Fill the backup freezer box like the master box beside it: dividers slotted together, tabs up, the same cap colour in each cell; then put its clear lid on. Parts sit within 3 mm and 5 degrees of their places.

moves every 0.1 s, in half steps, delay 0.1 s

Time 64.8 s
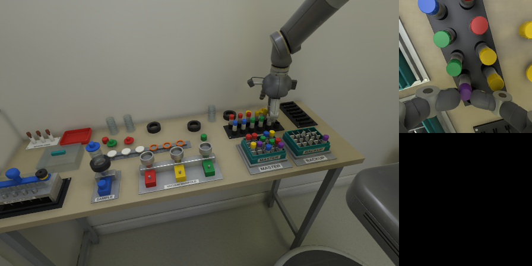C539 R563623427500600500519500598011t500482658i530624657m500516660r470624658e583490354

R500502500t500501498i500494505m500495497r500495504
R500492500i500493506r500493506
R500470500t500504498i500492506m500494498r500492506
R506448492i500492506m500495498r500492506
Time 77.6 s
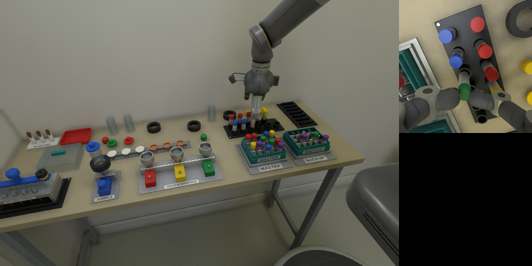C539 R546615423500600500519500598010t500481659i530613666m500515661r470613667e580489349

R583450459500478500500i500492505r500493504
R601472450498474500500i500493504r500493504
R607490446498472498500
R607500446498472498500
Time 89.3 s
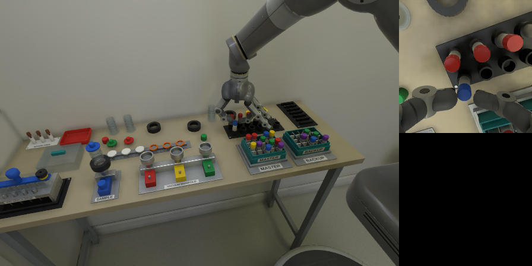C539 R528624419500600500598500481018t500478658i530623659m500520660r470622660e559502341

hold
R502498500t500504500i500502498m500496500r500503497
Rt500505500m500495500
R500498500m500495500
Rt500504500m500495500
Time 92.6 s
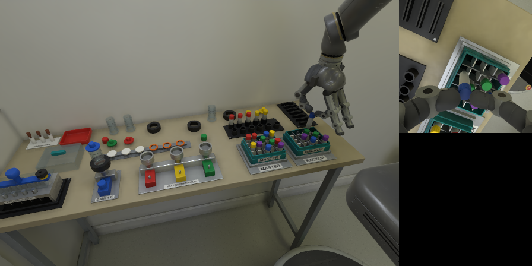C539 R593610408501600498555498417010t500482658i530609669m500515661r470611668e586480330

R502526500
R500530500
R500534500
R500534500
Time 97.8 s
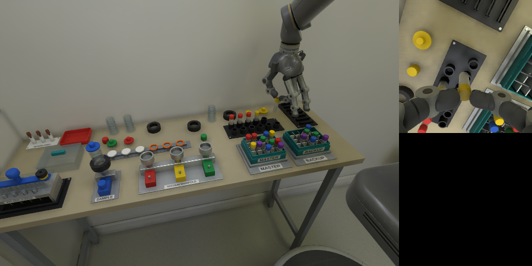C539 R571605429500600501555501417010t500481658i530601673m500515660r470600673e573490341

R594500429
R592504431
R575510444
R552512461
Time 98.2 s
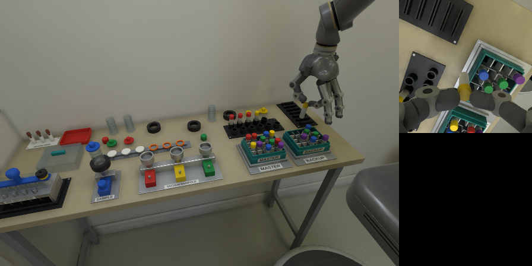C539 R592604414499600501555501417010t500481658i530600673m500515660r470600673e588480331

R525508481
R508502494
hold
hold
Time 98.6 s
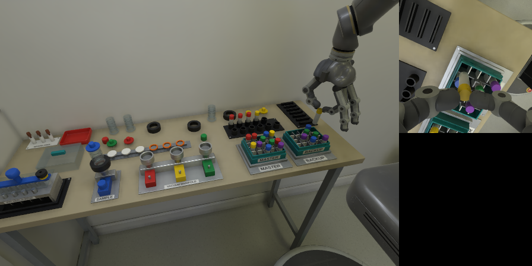C539 R599605408500600500555501417010t500481658i530600673m500515660r470600673e593477329

R498512502496500498500
R498524502494500498500
R498530502494500500500
R500528500
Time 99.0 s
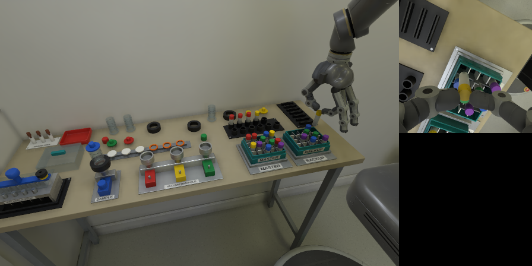C539 R599608409501600498555498417010t500481658i530600673m500515660r470600673e589479332

R502524500
R500524500
R500530500502500500500
R500534500
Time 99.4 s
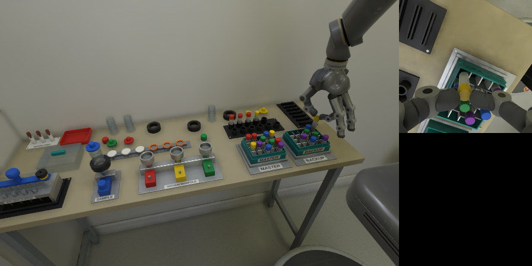C539 R599614409501600496555497417010t500481658i530600673m500515660r470600673e586482336

R500536500
R500534498
R500520498
hold
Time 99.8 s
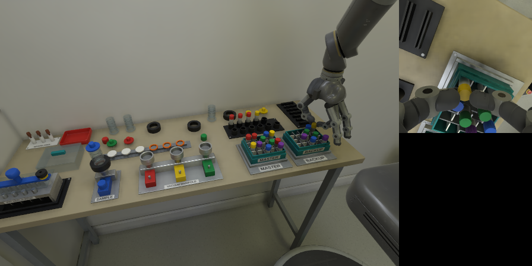C539 R599622408501600497555497417010t500481658i530600673m500515660r470600673e582485341

hold
Rt500502499m500497499
Rt500501500m500499500
Rt500498500m500502500
Rt500497500m500503500
Rt500496500m500504500
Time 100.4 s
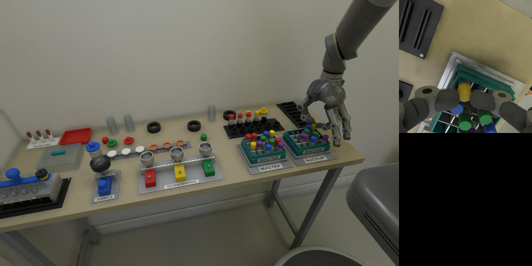C539 R599622408501600497555497417012t500480658i530600673m500516660r470600673e582485341

Rt500498500i500504498m500503500r500504498
Ri500513492m500502500r500513493
Ri500515490r500518489
R496488504i500514491r500516489
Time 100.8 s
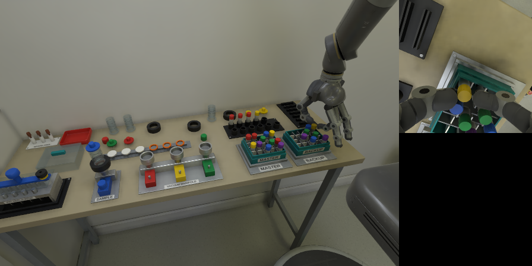C539 R599623408501600497555497417018t500478658i530608669m500519660r470609669e582485341

R485468509i500510493r500511491
R459462524i500508494
R423474542i500505495r500504497
R398488556502500500500i500504497
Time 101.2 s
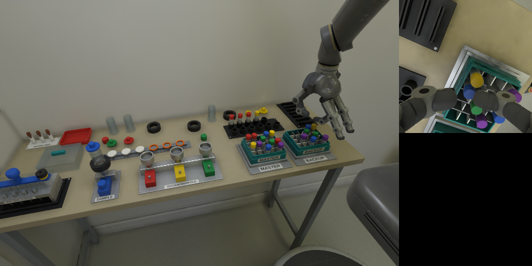C539 R592616412500600497555498417018t500478658i530622659m500519660r470623659e582484338

R392498562r500501499
R392500560
R394504560504500502500
R403512554
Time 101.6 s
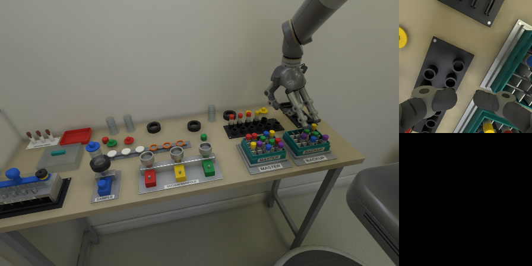C539 R568616426501600498555498417018t500478658i530625657m500519660r470624657e569493342

R417524545
R444530533
R477532517
R498524504
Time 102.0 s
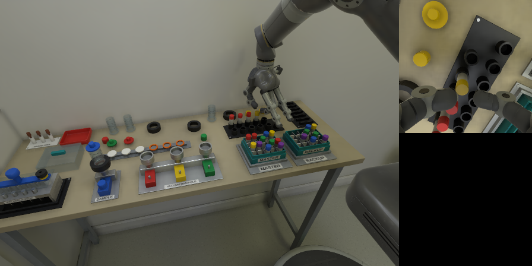C539 R552621434501600499555498417018t500478658i530624657m500519660r470624657e560504348

hold
hold
hold
hold
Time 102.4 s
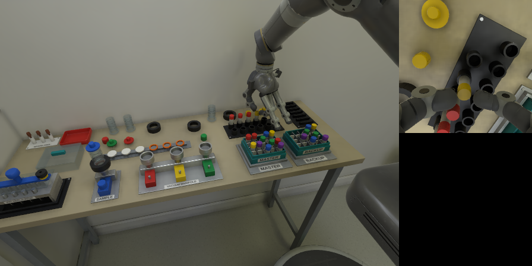C539 R552623434500600499555499417018t500478658i530624657m500519660r470624657e559505349

Rt500505500m500495500
hold
Rt500505500m500495500
Rt500504500m500495500
Rt500499500m500498499
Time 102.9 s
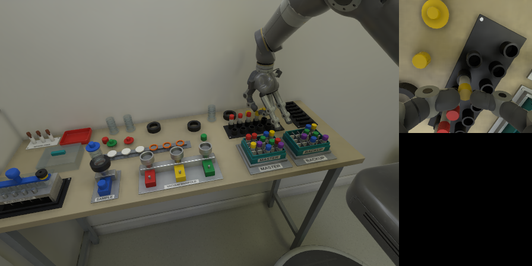C539 R552623434500600500555500417011t500482658i530624657m500516660r470624657e559505349

Rt500501498i500497502m500495497r500495504
R500492498i500493506r500493506
R500470500t500504498i500492507m500494498r500492506
R502446494i500495504m500495498r500492506
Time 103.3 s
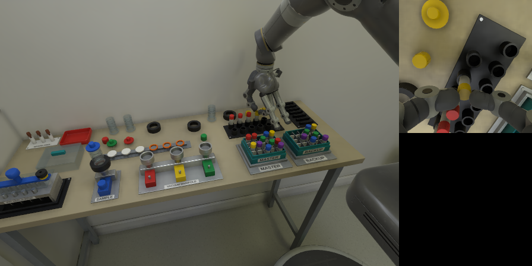C539 R552622434500600500555500417010t500481658i530619662m500514660r470620660e560505349

R509430487i500496503r500492506
R524430463i500497502r500492505
R544440433500500500500i500497502r500492505
R559460411r500492505
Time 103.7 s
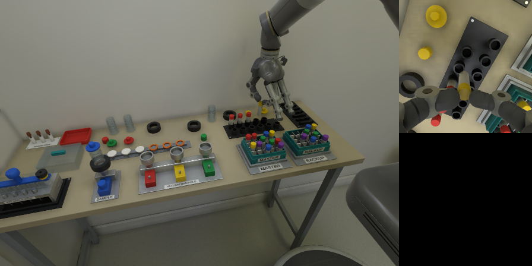C539 R555609430500600500555500417010t500481658i530613667m500515661r470611668e565496342

R566482402i500497502r500494504
R564498402i500497502r500494503
R560502407
R555504415
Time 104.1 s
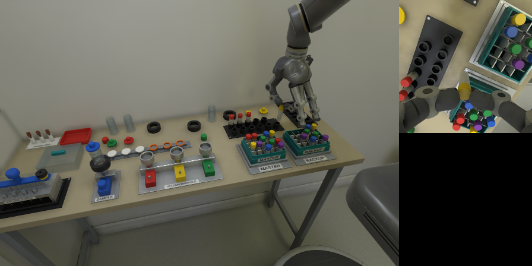C539 R568603410499600501555501417010t500481658i530609669m500515661r470602673e580482326

R546510431
R535514448i500498501
R518508473
R504502492
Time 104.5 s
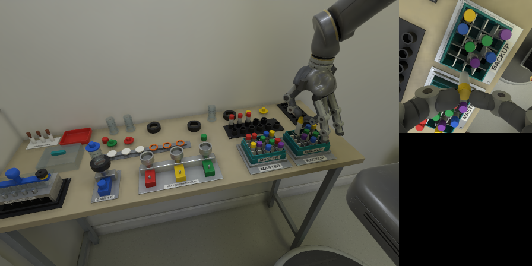C539 R579605394499600500555501417010t500481658i530608670m500515661r470600674e596475318

Ri500498501
hold
R500502500i500497501
R500512502498500500500
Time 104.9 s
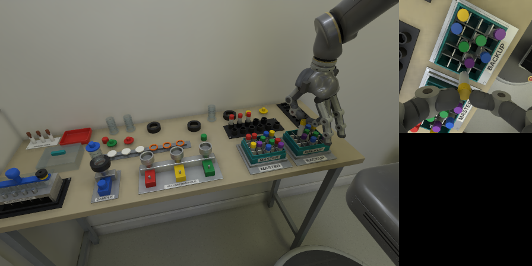C539 R579606393500600500555500417010t500481658i530605671m500515661r470600674e596475318

R500522504496500500500i500497501
R500526502496500500500i500497502
R500526500
R500524498
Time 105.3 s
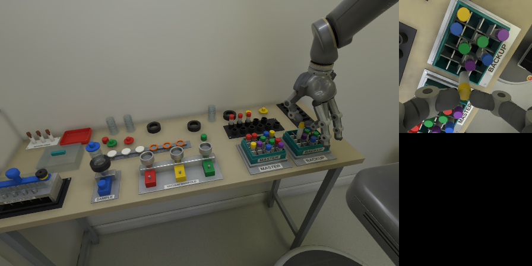C539 R579610394500600498555498417010t500481658i530602673m500515661r470600674e591477320

R500524500
R502528500
R500534500
R500536500
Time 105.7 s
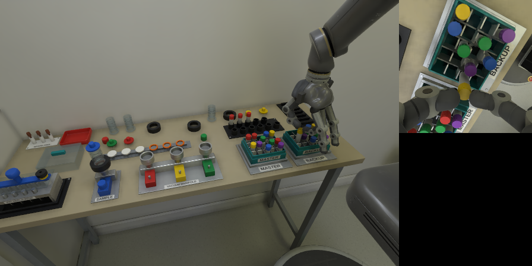C539 R579616394500600497555498417010t500481658i530600674m500515661r470600674e586479323

R500532500
R500518500
R502504500
hold
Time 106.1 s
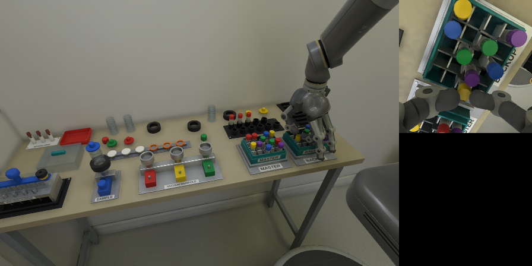C539 R579622394500600498555498417010t500481658i530600674m500515660r470600674e581482327

hold
Rt500502499m500496498
Rt500501500m500499500
Rt500499500m500501500
Rt500497500m500503500
Rt500496500m500504500
Rt500497500i500508495m500505500r500508496
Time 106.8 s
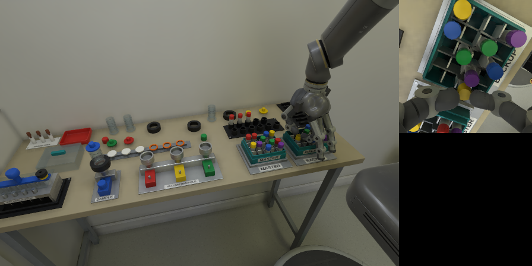C539 R579622394500600498555498417012t500480658i530600674m500516661r470600674e581482327

Rt500499500i500516490m500503500r500514492
Ri500516489r500516490
R498494502i500515489r500514490
R491476510500496500500i500510492r500511492
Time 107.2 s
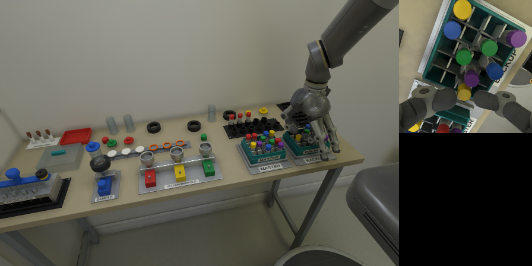C539 R579622394500600498555498417019t500478658i530614666m500520661r470612666e581482327

R478462525500492500500r500507494
R453468553502486500500i500503497r500504497
R427484578502478500500r500501499
R418494591500474500500r500504496
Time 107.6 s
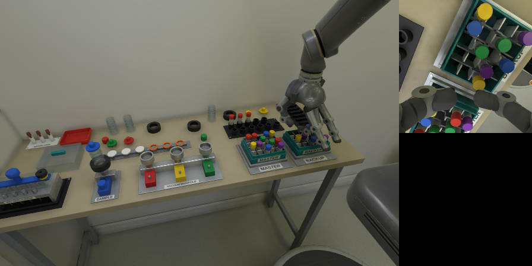C539 R574616400500600499561499420019t500478658i530623658m500520661r470622660e581482327

R418500593502474500500i500501499r500503497
R418502591502474502500r500503497
R421508587502474502500r500504496
R433520576502478502500
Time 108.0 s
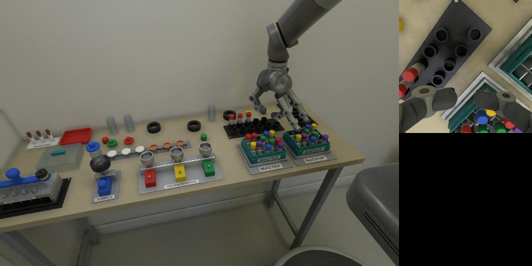C539 R555615420501600499575498434019t500478658i530624657m500520661r470622660e568493339

R448530559504484502500
R472532532504492504500
R491528510
R502516500502500502500
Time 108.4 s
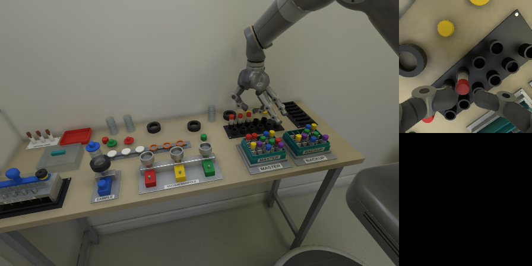C539 R544621433501600499583499444019t500478658i530624657m500520661r470622659e561503349

hold
hold
hold
Rt500505500m500494500r500503497
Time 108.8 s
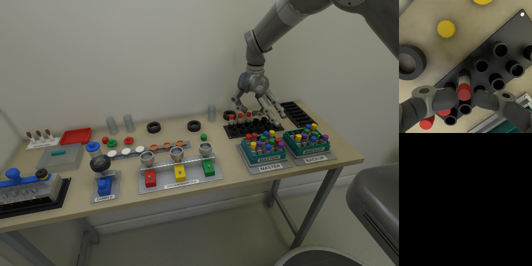C539 R544623433500600500583500444019t500478658i530624657m500520661r470622659e561504349

hold
Rt500505499m500494499
Rt500504499m500494499
Rt500500499i500499501m500497498r500503497
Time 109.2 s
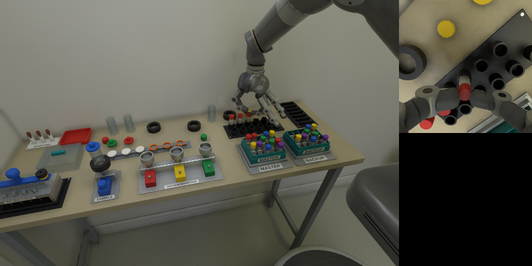C539 R544623433500600500583500444011t500481658i530624657m500515661r470621660e561504349

Rt500502498i500496504m500494497r500499500
R500496500i500493506r500496503
R500476500t500504498i500492506r500495504
R504454498i500492506r500497502
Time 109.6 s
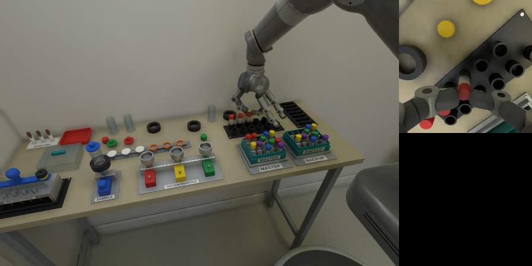C539 R544623433500600500583500444010t500481658i530621660m500514660r470616664e561504349

R515432491i500492506r500499501
R533422482i500492505
R562434462i500492505r500501499
R592456443i500492505
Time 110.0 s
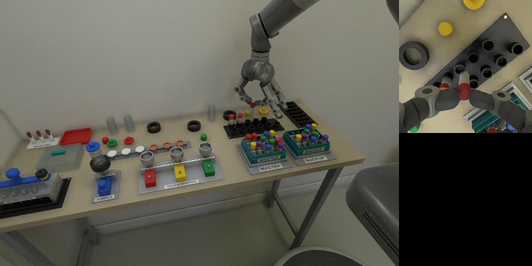C539 R547609431500600501583501444010t500481658i530611668m500514660r470611668e567496344

R606478434
R610494432i500494503
R610502432
R610502432
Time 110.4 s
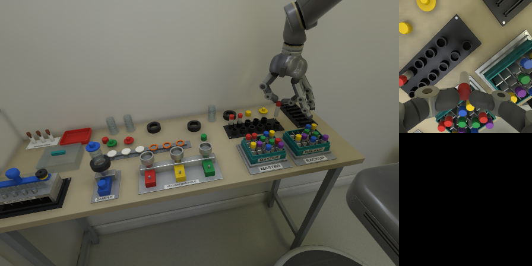C539 R569603417499600501583501444010t500481658i530602672m500514660r470607671e583482334

R612502433
R606504436
R585510449
R558512463
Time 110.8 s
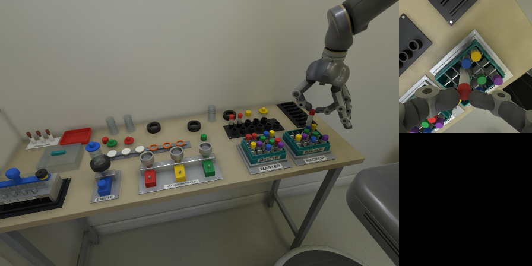C539 R593604403499600501583502444010t500481658i530600673m500514660r470607671e606473326

R529508482
hold
hold
R498502500
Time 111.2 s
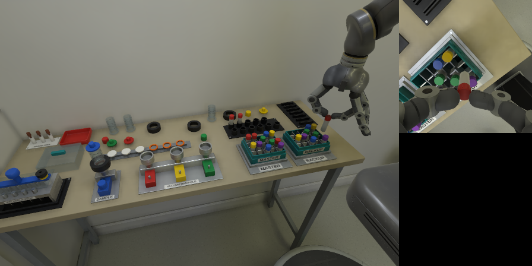C539 R601605398499600500583501444010t500481658i530600673m500514660r470607671e615472324

R500512498498500500500
R500522500
R498526502
R500526500
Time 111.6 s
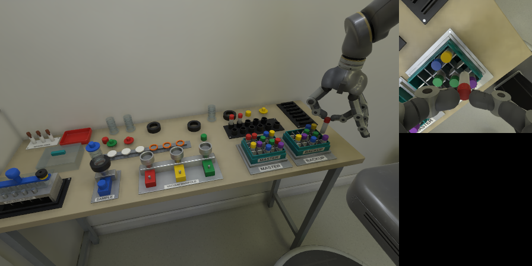C539 R601608398500600499583500444010t500481658i530600673m500514660r470607671e610473325

R502524498
R500524500
R500526502
R500530500
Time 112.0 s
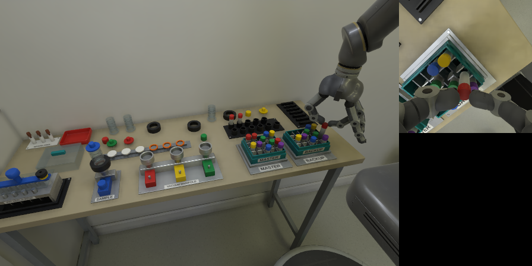C539 R601614398500600499583500444010t500481658i530600673m500514660r470606671e602475328

R502532500
R500532500
R500520500
hold
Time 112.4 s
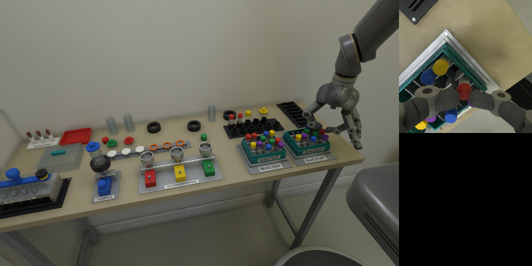C539 R601621398500600499583500444010t500481658i530600673m500514660r470606671e596477333

hold
hold
Rt500503499m500496498r500503498
Rt500501499m500498499r500501499
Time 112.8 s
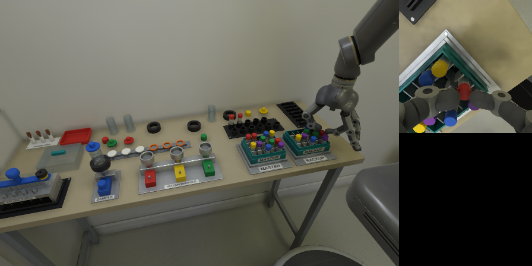C539 R601621398500600499583500444010t500481658i530600673m500515661r470606671e596477334

Rt500499500m500501500r500501500
Rt500497500m500502500
Rt500496500m500504500r500502499
Rt500496500m500504500r500501500
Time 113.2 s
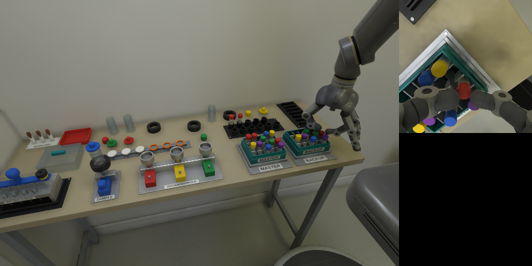C539 R601622398500600499583500444013t500480658i530600673m500516661r470606671e596477334

hold
Rt500498501
R498498500t500499501i500506497m500501500r500504497
R490482505t500501500i500513492r500508494
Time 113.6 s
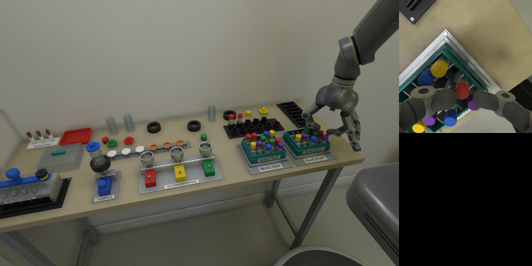C539 R601622398500600499583500444019t500477658i530600673m500519661r470605672e596477334

R475470513i500515490r500515489
R444476529i500514491r500513491
R413488545i500509494m500500499r500509493
R399498552i500507495r500506494
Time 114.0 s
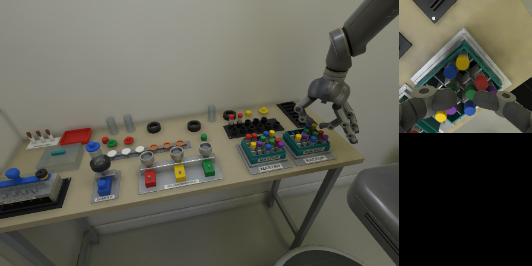C539 R592617402500600500583500444019t500478658i530618662m500520661r470617664e594477332

R399500550i500505496r500507494
R401500550i500504496
R399500552
R397500552
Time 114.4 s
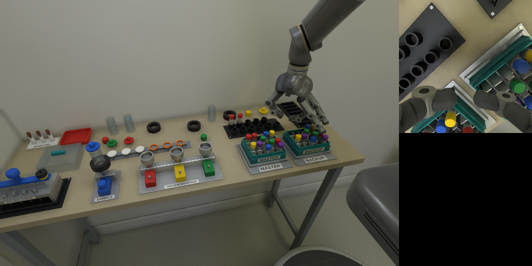C539 R569616414500600499583499444018t500478658i530623658m500520660r470625657e579485336

R399500552i500501499
R399502552
R401506550502500502500i500501500
R417514543
